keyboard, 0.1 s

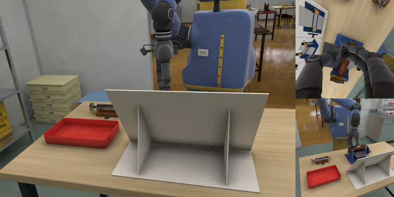R 45 316 888, 0 100 0, -4 0 100, 19, tips 0 -22 176, 15 19 177, -15 21 177. Camera 492, -3 38 93, 100 7 0

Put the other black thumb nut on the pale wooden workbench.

> d1 q11 x15
